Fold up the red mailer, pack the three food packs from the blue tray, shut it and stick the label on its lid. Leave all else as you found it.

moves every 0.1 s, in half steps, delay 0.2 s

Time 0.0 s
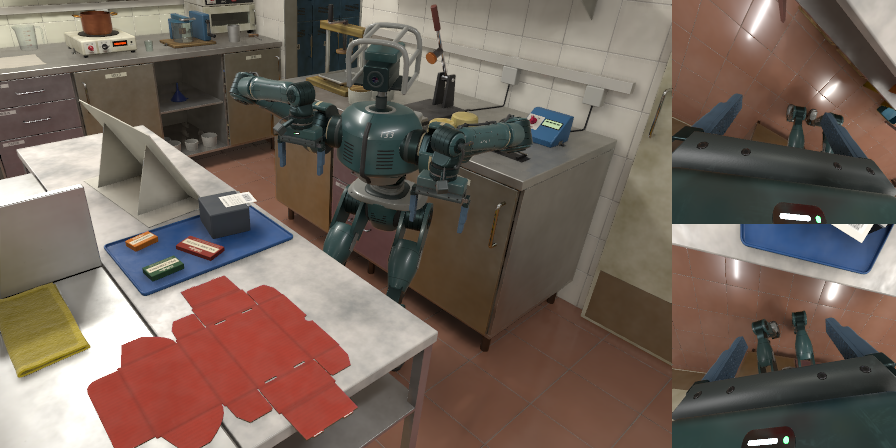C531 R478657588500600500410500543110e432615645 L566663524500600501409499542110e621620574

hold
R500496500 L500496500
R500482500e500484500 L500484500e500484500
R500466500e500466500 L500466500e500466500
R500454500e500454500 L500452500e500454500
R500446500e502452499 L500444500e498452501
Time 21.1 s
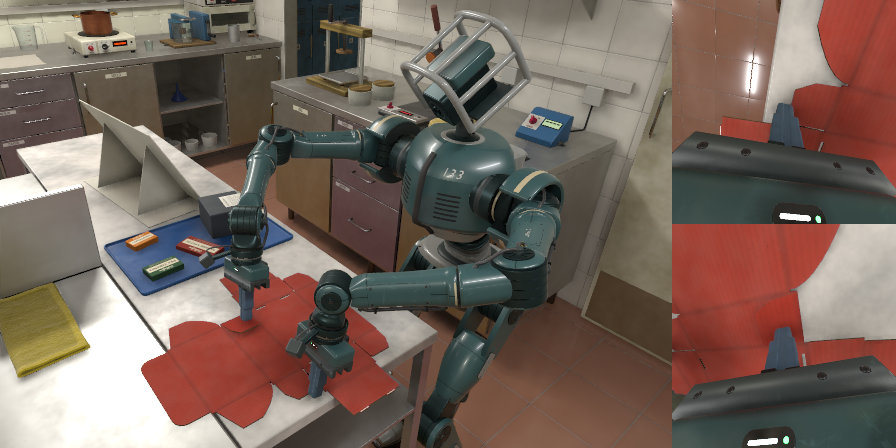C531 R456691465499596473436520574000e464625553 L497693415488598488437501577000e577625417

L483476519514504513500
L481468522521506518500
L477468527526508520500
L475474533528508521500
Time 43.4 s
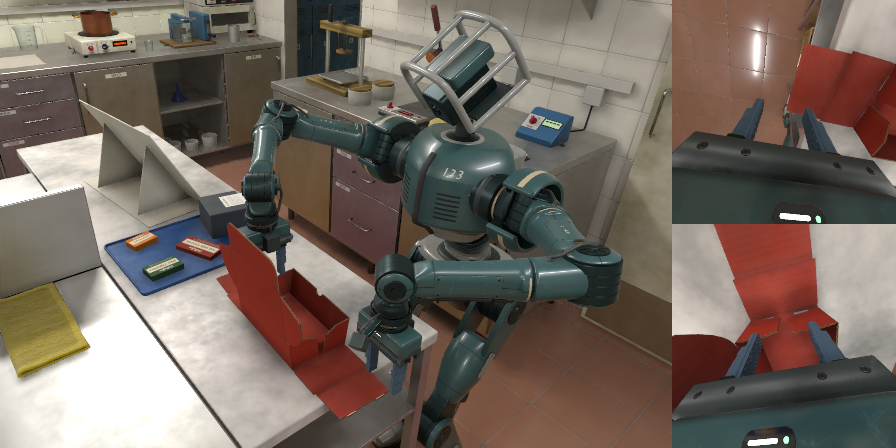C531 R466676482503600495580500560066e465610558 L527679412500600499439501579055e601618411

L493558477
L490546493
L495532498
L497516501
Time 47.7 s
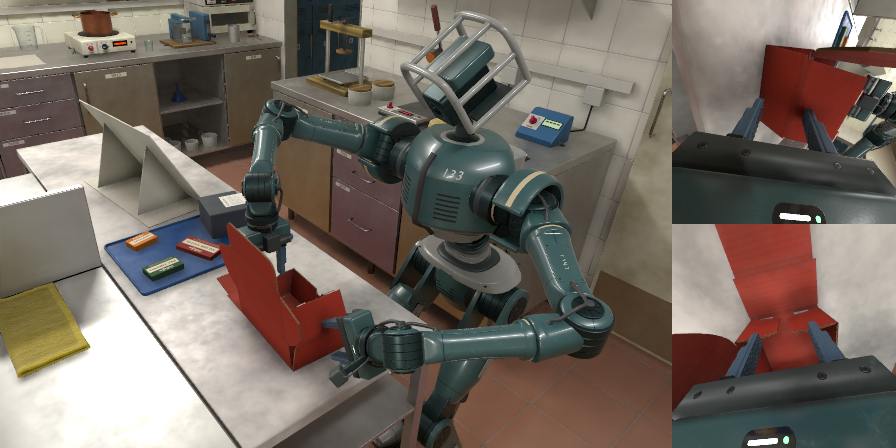C531 R466676482503600495580500560066e465610558 L502677436450557566466418546055e604643410

L478502516465496491500
L480506515462496492500e477456503
L482508512461496494500e476452505
L483510510461496494500
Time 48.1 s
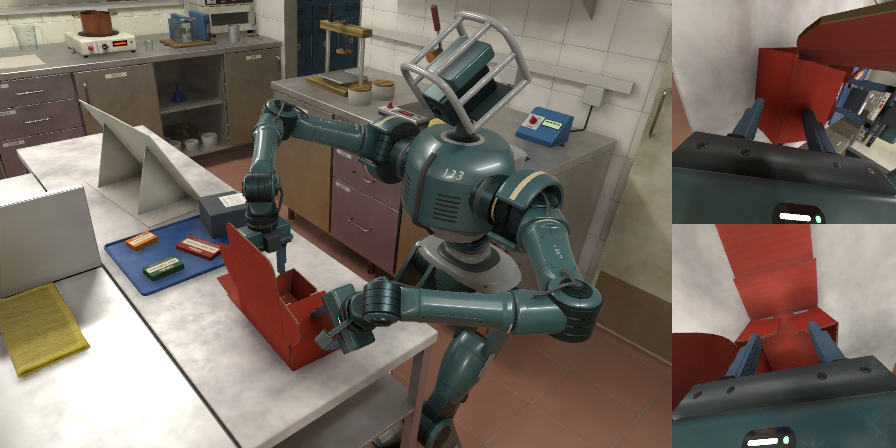C531 R466676482503600495580500560066e465610558 L499676440456574551459433561054e597635410

L482512505462494497500
L484512502462494497500
L488514497462492497500
L489514495464490497500
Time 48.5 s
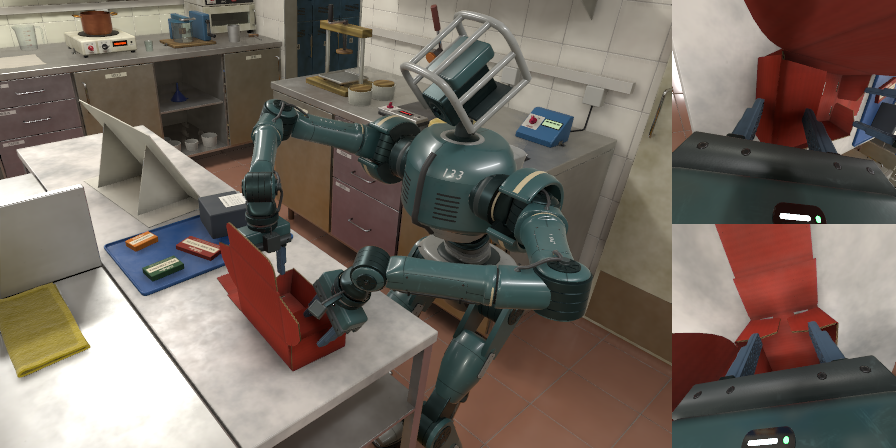C531 R466676482503600495580500560066e465610558 L495678442457587523454456577055e592626412

L487514494463490499500
L487518494463488499500
L488522493465488504500
L490526489466488509500
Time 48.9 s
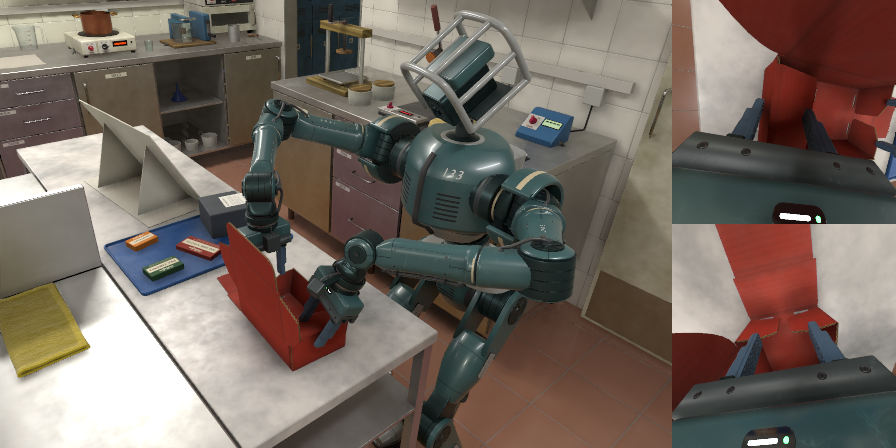C531 R466676482503600495580500560066e465610558 L493680441457590496448479583055e585619414

L490528487467490512500
L493526486468490512500
L503522479479492508500
L509514475489496504500
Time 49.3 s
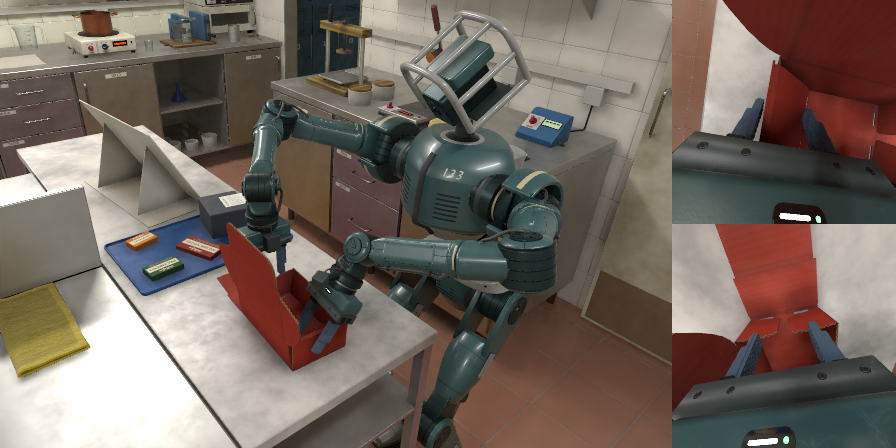C531 R466676482503600495580500560066e465610558 L492685439452583470442496581055e578617417

L507508479
hold
L499502497
hold
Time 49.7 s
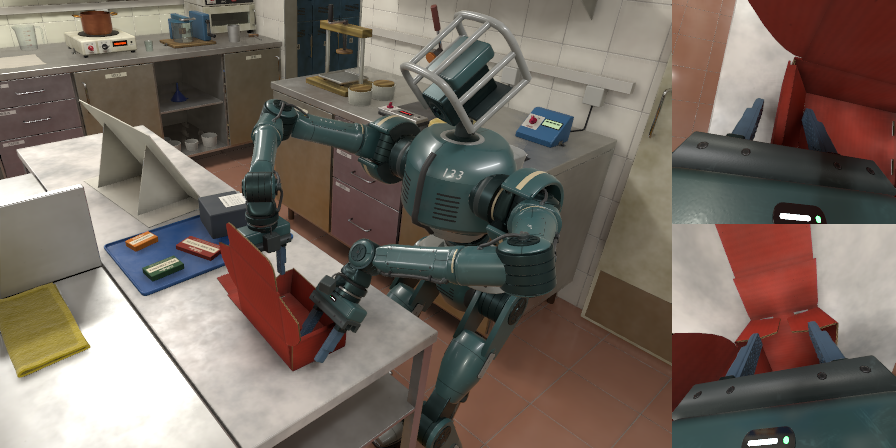C531 R466676482503600495580500560066e465610558 L493687436451579463440500580055e578619417

L498502499500500500460
L499502497500500500460
L500504496500500500460
L500504496500500500465
hold
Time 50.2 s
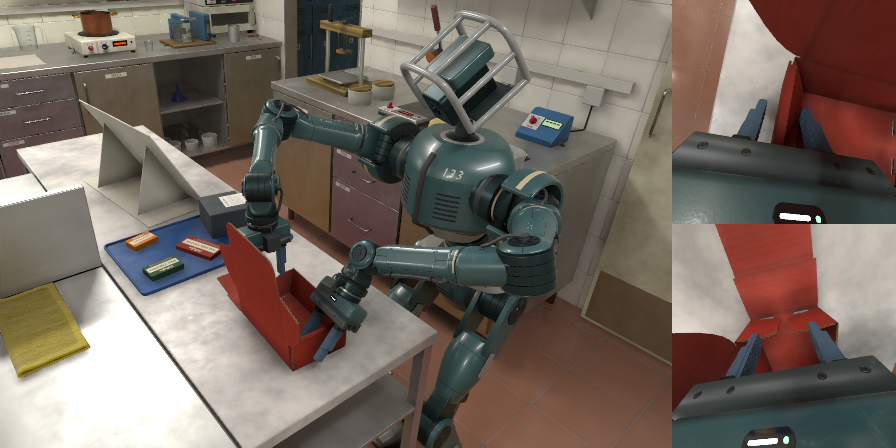C531 R466676482503600495580500560066e465610558 L493687436450579463440500580043e579619417

hold
hold
hold
hold
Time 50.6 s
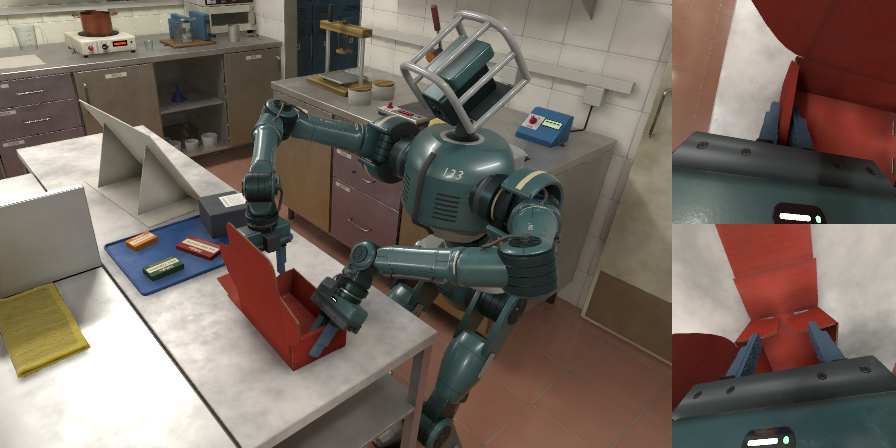C531 R466676482503600495580500560065e465610558 L493687436450579464440499580014e579619416

L496512500500500500497
L496524500
L496536500
R503548508505498502500 L496546500
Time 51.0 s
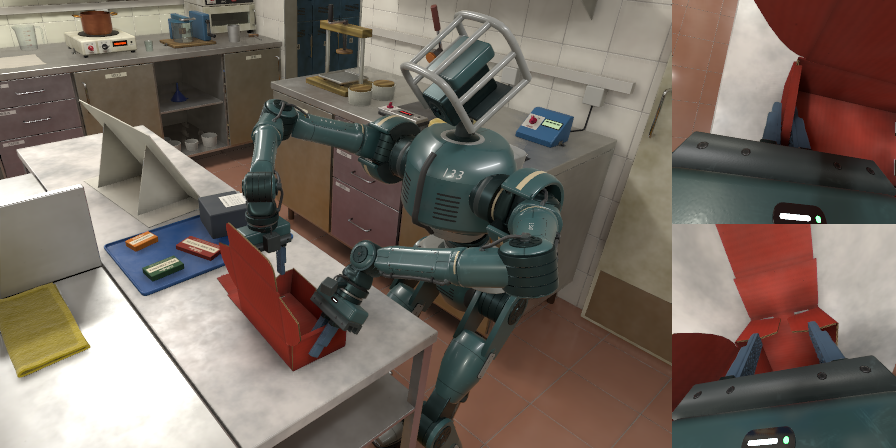C531 R466676482503600495580501560065e465610558 L494687435450579463440500580009e579619416

L497548501502500496504
L497548501
hold
hold
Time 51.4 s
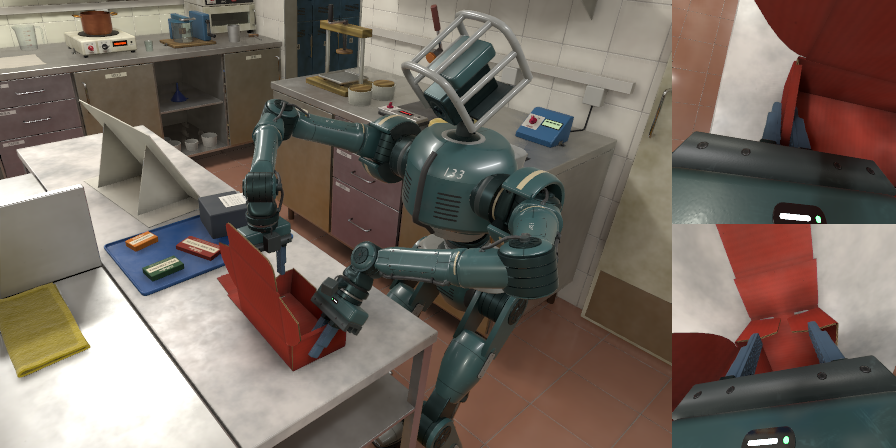C531 R466676482503600495580501560065e465610558 L494688435450577462440500580009e579620416

L497544501503500497500
hold
hold
L497526501503500497510
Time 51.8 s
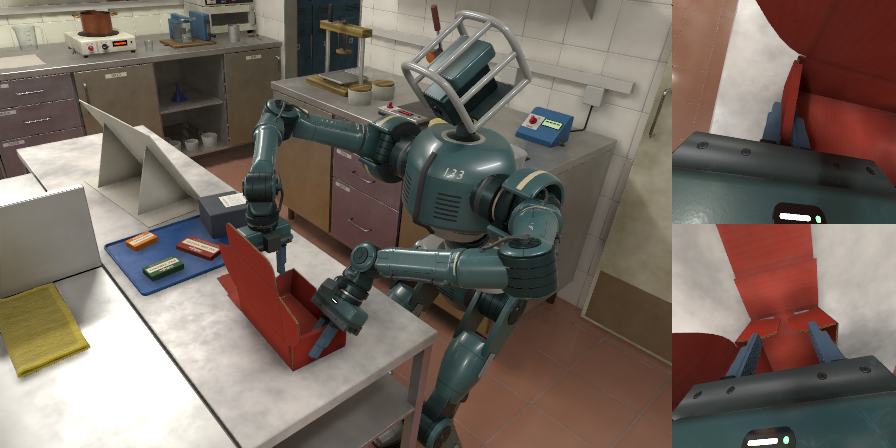C531 R466676482503600495580501560065e465610558 L494688435450578462440500580009e579620416

L497512501503500497506
L496504500
hold
L495510498497500501500
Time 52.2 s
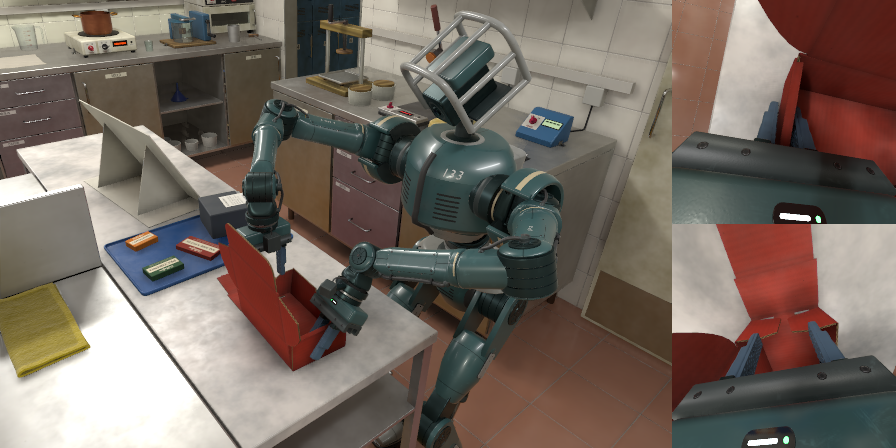C531 R466676482503600495580501560065e465610558 L494688435451580464440500580015e579620416

R504548511 L496516498
L496522498
L498526499
L498530499
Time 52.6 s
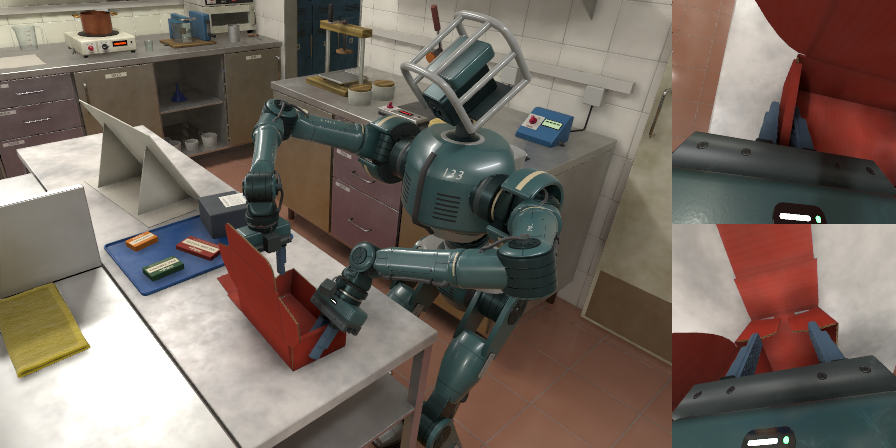C531 R466676482503600495580501560065e465610558 L494688435451579463440500580015e579620416

L499532497
hold
L497530497
hold
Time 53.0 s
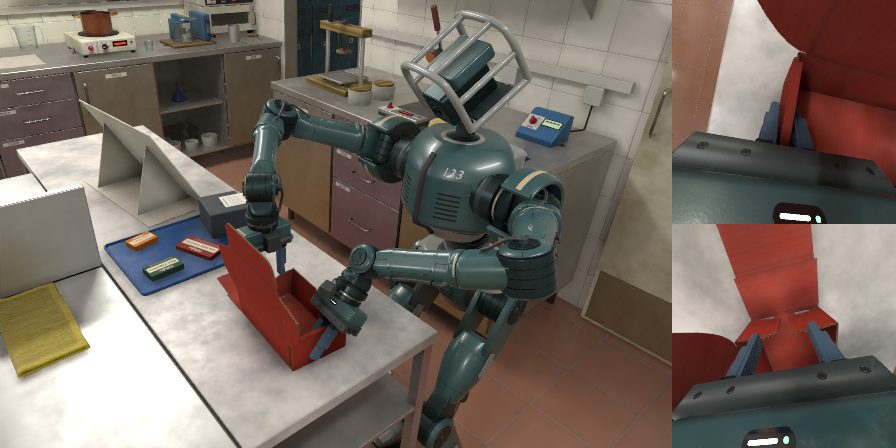C531 R466676482503600495580501560065e465610558 L494689436451580464440499580015e579620416

hold
L498510495497498503485
L499492493e504488500
L499490493
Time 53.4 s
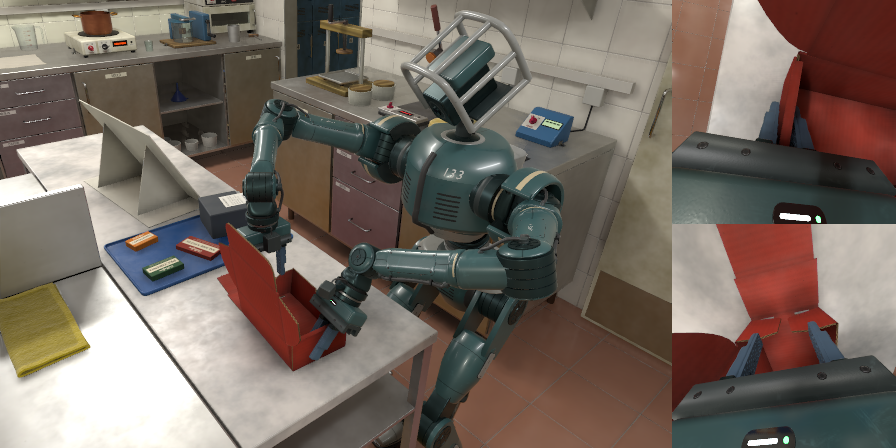C531 R466676482503600495580501560065e465610558 L494689436451580465440499580015e579620416

hold
L495502496
L495510496
L495518498
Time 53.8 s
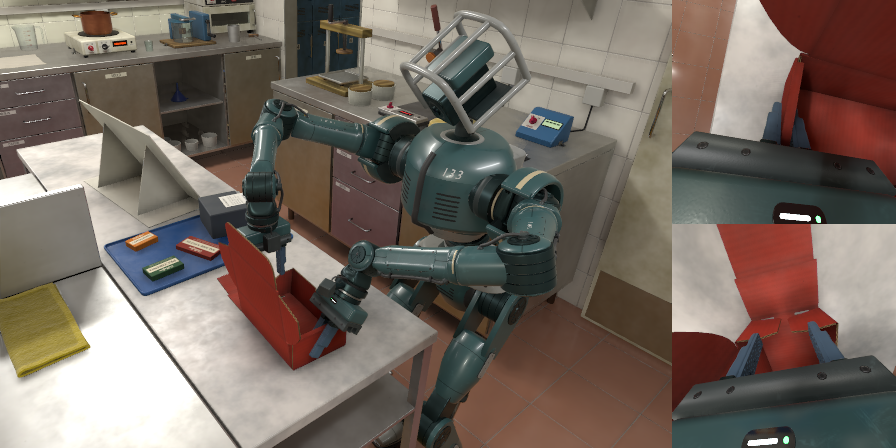C531 R466676482503600495580501560065e465610558 L494688435453580464440500580009e579619417

L495524498
L495532498
L495536498
L495538498
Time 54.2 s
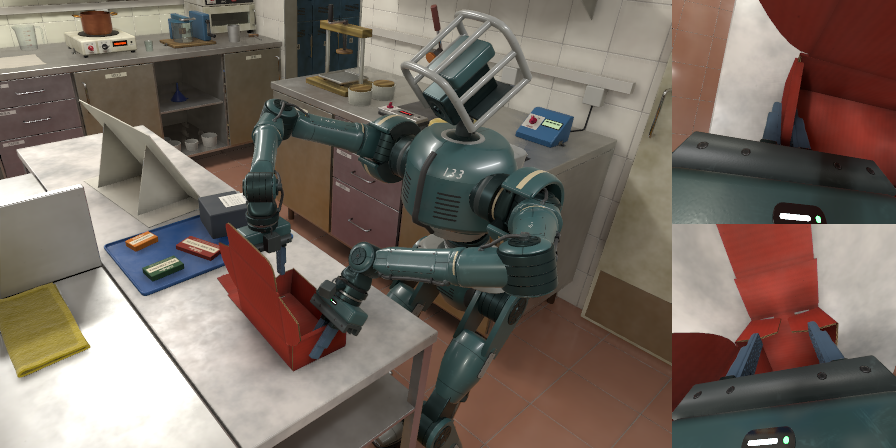C531 R466676482503600495580501560065e465610558 L494689435452580464440500580009e579619416

L495538498497500503500
hold
hold
L494520499497500503510
L494506499498500504506
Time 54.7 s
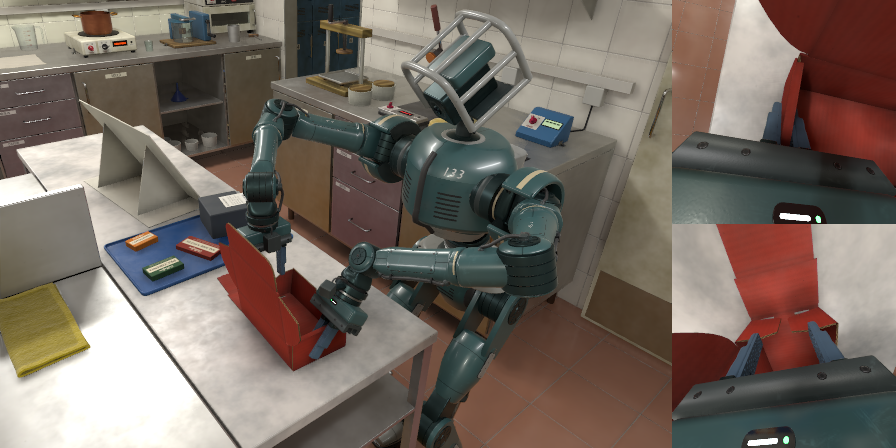C531 R466676482502600495580501560065e465610558 L494689435452580464440500580009e578619417

L494502499
hold
L496510498
L496518498
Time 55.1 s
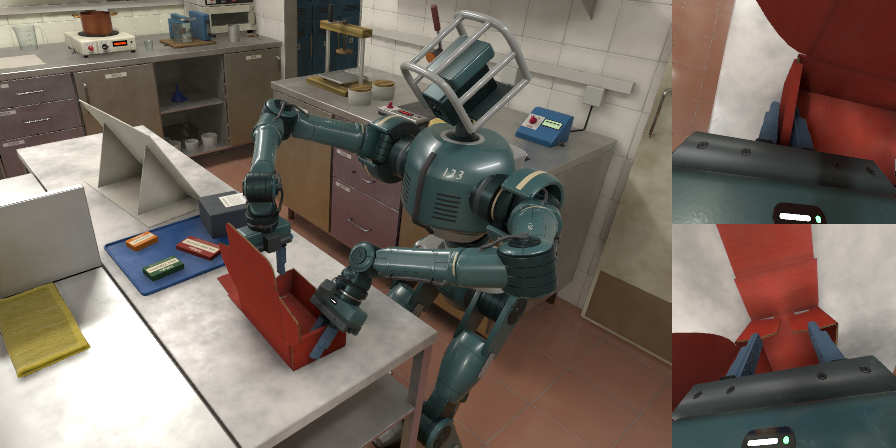C531 R466676482503600495580501560065e465610558 L494688435451580464440499580015e579619416

L498526499
L498534499498500499500
L498538499
L499542497
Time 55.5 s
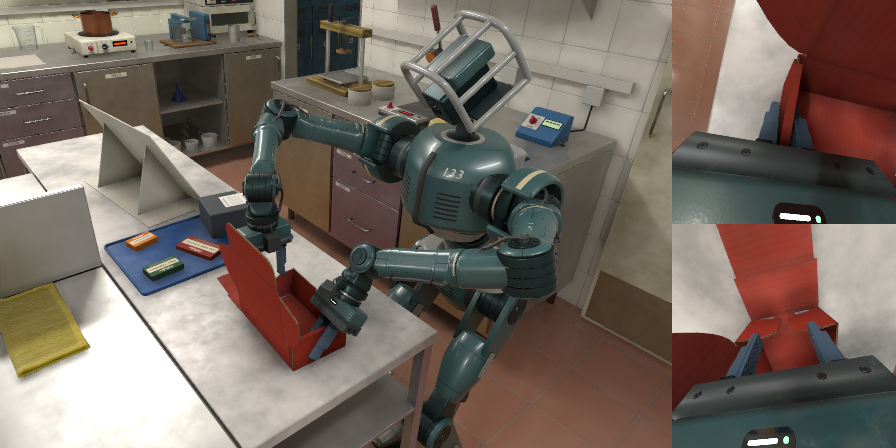C531 R466676482503600495580501560065e465610558 L493689435450579464440499580015e579620416

hold
hold
hold
R504522511504498502491 L497532497495500502493
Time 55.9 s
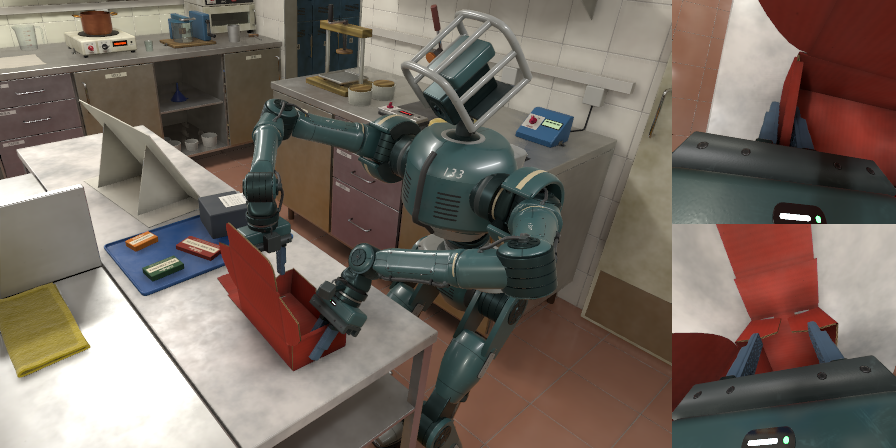C531 R466676482503600495580501560065e465610558 L494689436451580465440499580015e579620416

R503500512505496502500 L497526497
R500488530505478504500 L498516495
R491478544502456505500 L496508498
R488486558503440503500e492490553 L496500498
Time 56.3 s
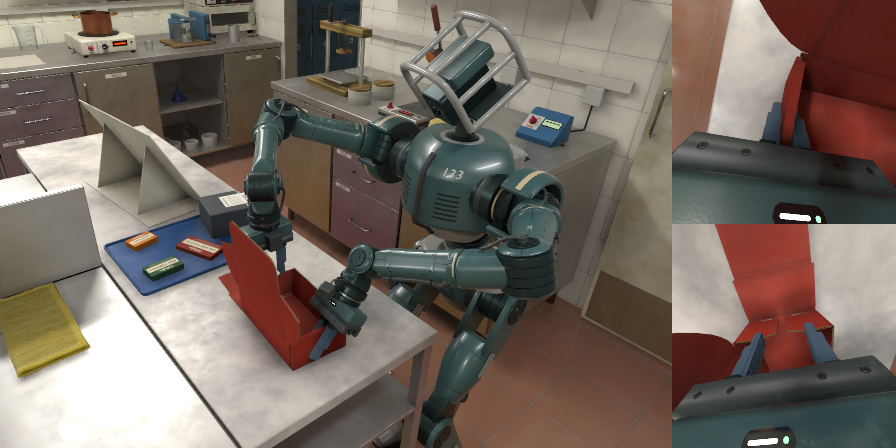C531 R467675484502600498578499562056e465610558 L494689436452581465440500580010e579620416

R485500559503434503500e492498553 L497496497496500505497
R477510553503432503500e491510546 L506496485496498505505
R469516545502432501500e491516540 L518500475
R466520538502432501500 L527502464500500500500
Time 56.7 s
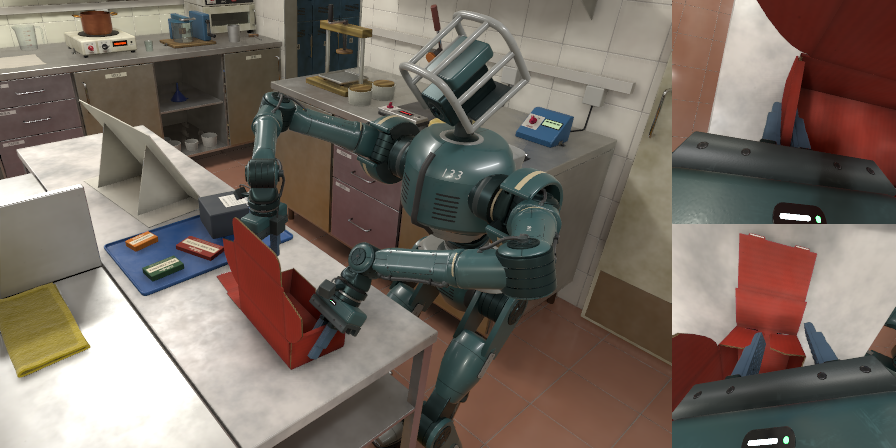C531 R465673495501600499550500587056e464608569 L493689435451579464440500580009e579620416

R462524536502432501500 L531504459
R463524534502432501500 L528508462
R461524535502430501500 L522516470
R461522533502432501500 L512522483
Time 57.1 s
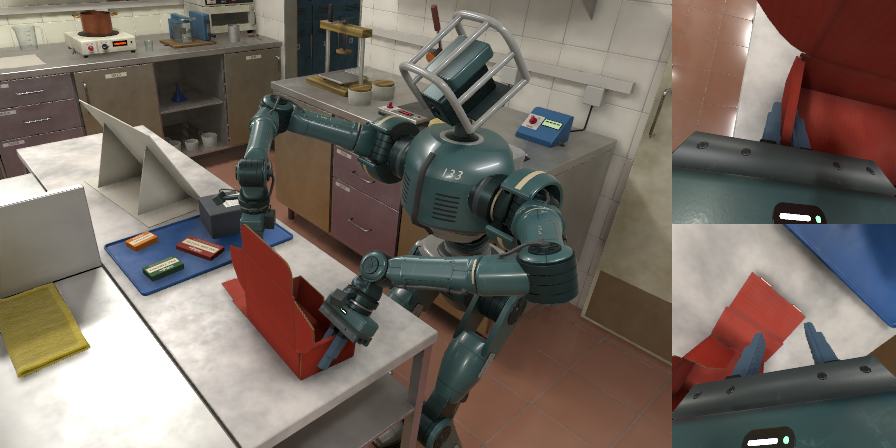C531 R457677504500600501496499600056e462612577 L499688427451579463440500580009e587620414

R460526531502436501500 L506528492
R461542518502448501500e497518512 L502530495
R463556504500464500500
R476554494500480500500
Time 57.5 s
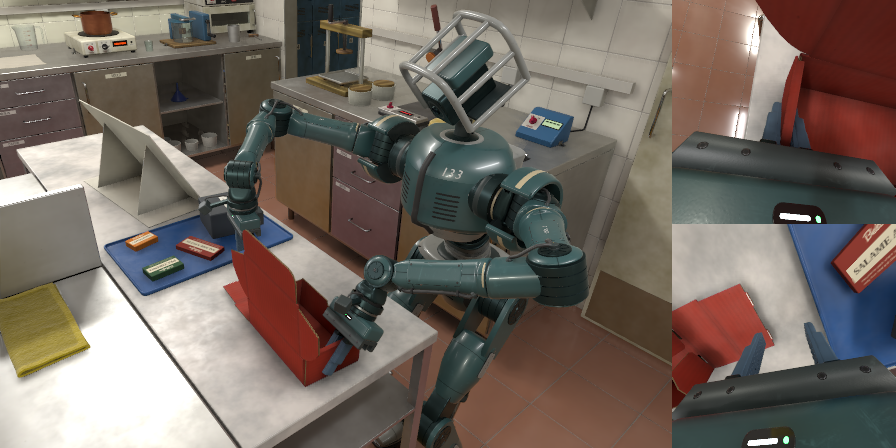C531 R449682512499600501450499587056e461617583 L501689425452580465440499580009e590620413

R489544495 L504526495
R497530497
R499520497
hold
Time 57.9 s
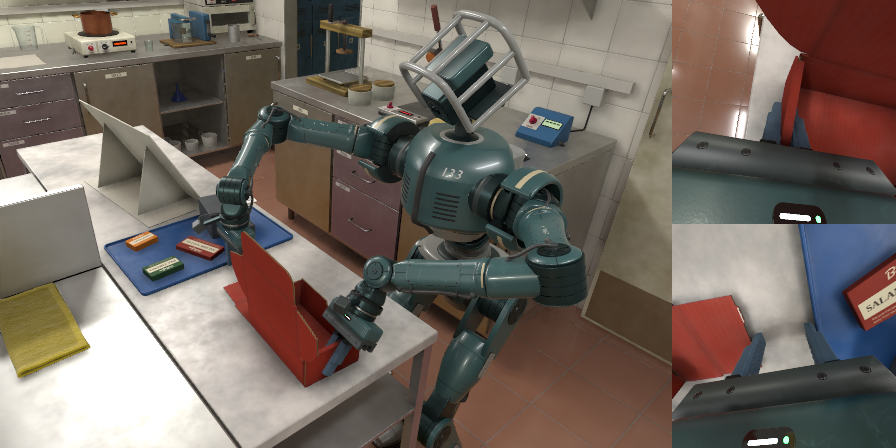C531 R444693511499600501440499580056e460621582 L501689425452581465440499580009e590620413

R499510497
hold
hold
R503510493
R506508485
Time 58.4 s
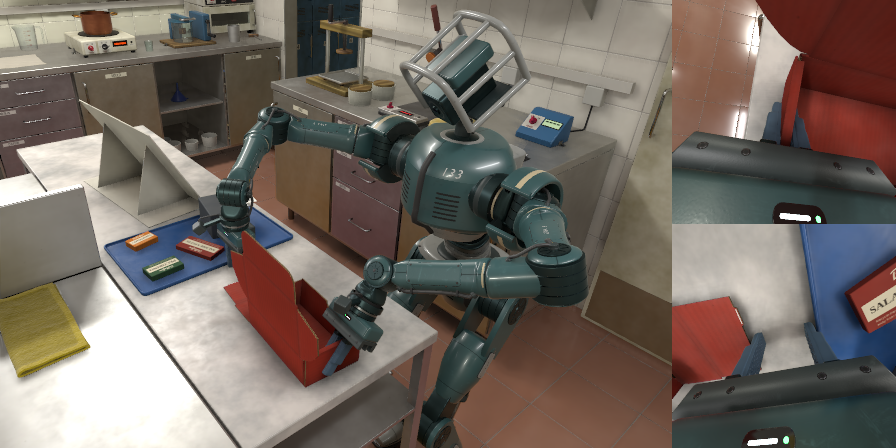C531 R445693511499600500440499580055e460622582 L501689425452580465440499580009e590620413

R511508481
R512506477
hold
R505506489
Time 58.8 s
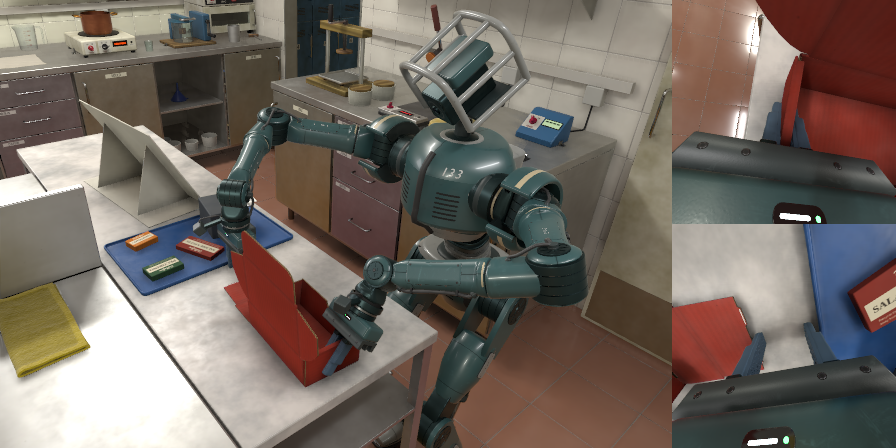C531 R445693511499600501440499580054e460622581 L501689425452580465440499580009e590620413

R505498489492500494500
R505490489484500486500
R507484488476500481500 L504526495
R510484487472500479500
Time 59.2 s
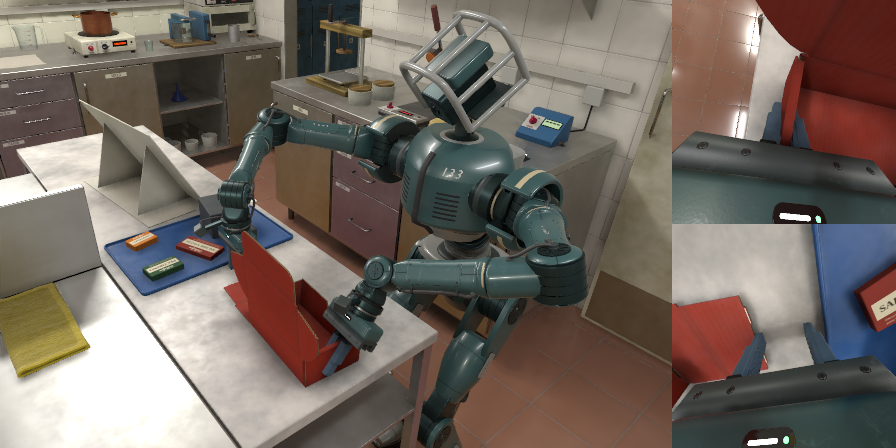C531 R446693509500600499440501580054e460623580 L501689425452580465440499580009e590620413

R514486482468500477500
R518488475467500475500
R525490467469498476500
R528490462469498476500e502520516
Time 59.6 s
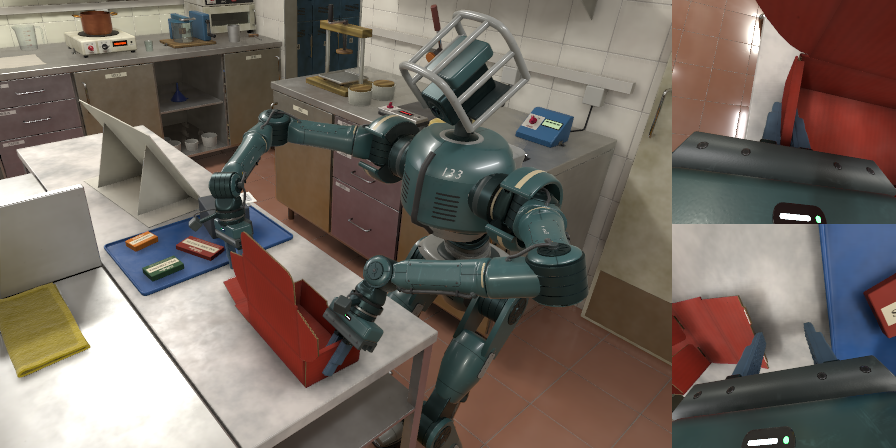C531 R446690508512598484441520578054e460626588 L501689425452580464440499580009e590620413

R529492463469498476500e502520514
R518490473468500477500
R514488478469500476500
R515482476469500476500
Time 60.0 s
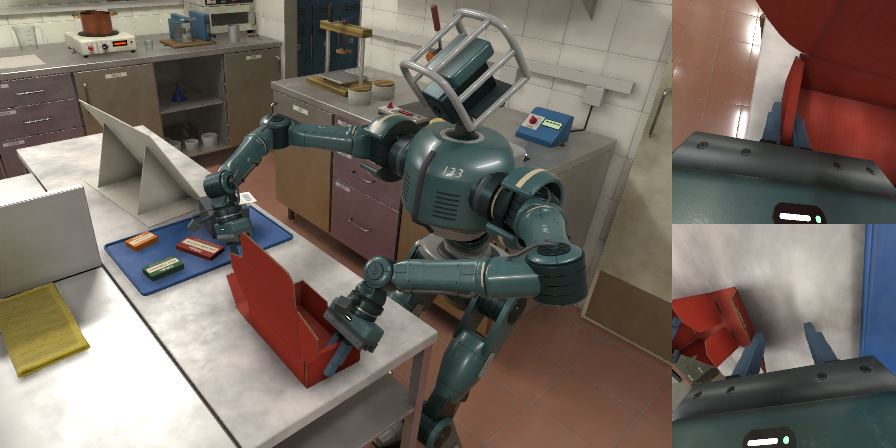C531 R451688502528588462447547570055e461630592 L501689425453581464439500579009e590620413

R518482475470500478500
R519478471470500478500
R529466458473500477500
R540460443475500478500
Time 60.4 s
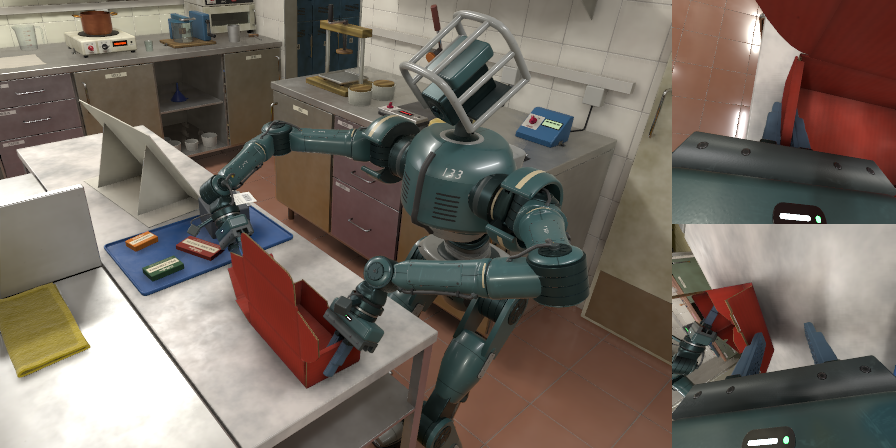C531 R455684497543569442458572555055e462637596 L501689425453581465440499580009e590620413

R545472437479500484500e495512476
R544494441487500490500 Le498510499
R541506446500500500500
R537512451512500507500
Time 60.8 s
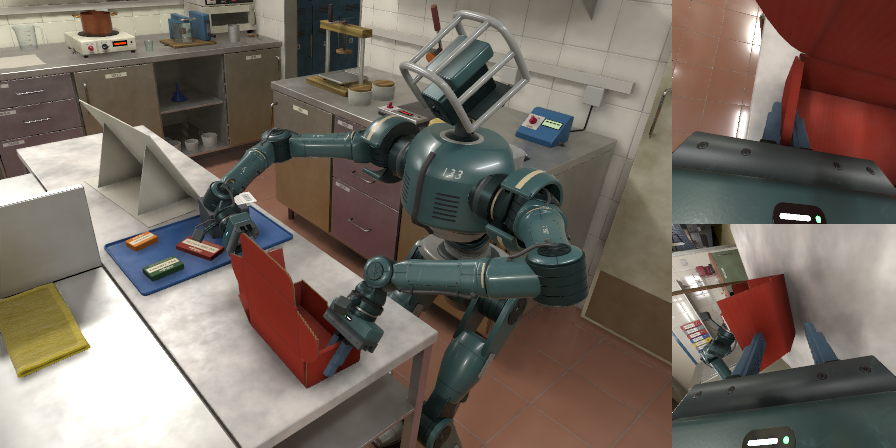C531 R461677489552551431469586541056e461641593 L501689425453581464439500580009e590620413

R531506455521500516500
R528500460528500521500
R522498466525502526500
R517500472522502529500
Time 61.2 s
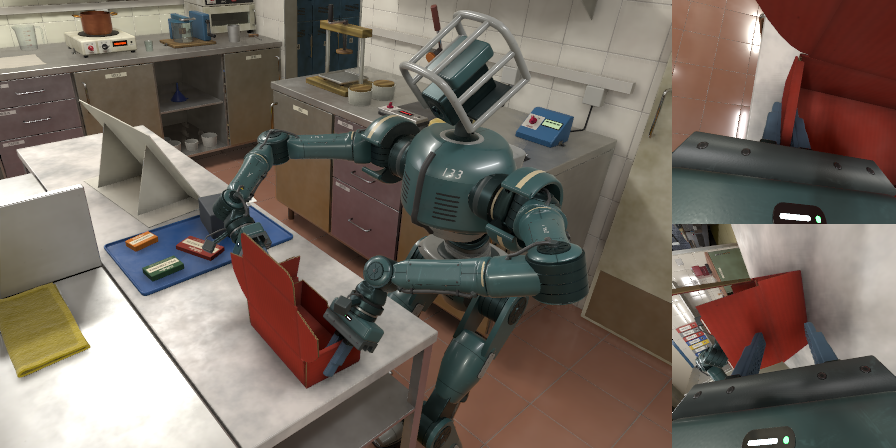C531 R469678478551553432468585542056e460638585 L501689425453581465440500580009e590619413

R513506475520502533500
R508508477518504534500
R506508481515504535500
R503510484515504535500
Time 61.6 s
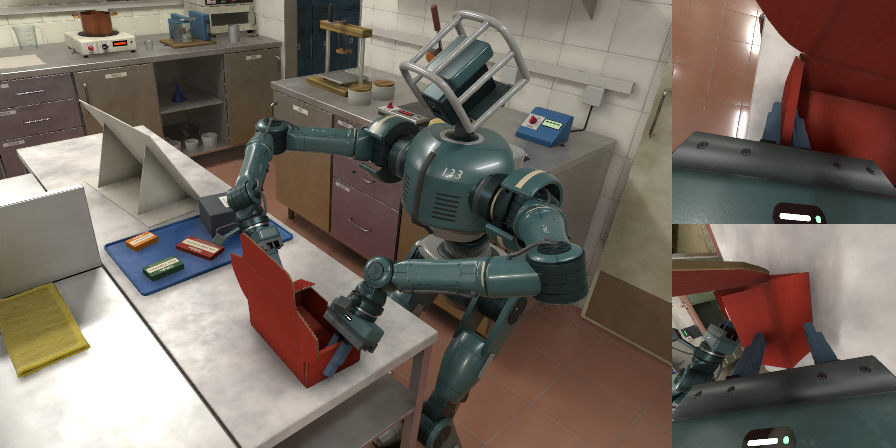C531 R474677471535575444452566557055e460626576 L501689425453581465440500580009e590619413

R500512485515506535500
R497512488515508535500e521442452
R494512489513510534500
R493514490513510536500
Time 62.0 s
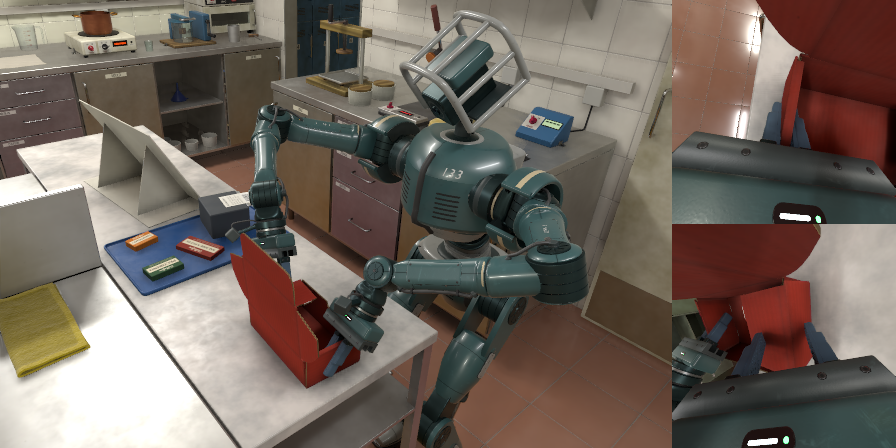C531 R475678468513586452439546565056e462615567 L501689425453581465440500580009e590619413

R492516492513510536500
R491516492511510535500
R488520493507512534500
R485526494502512536500
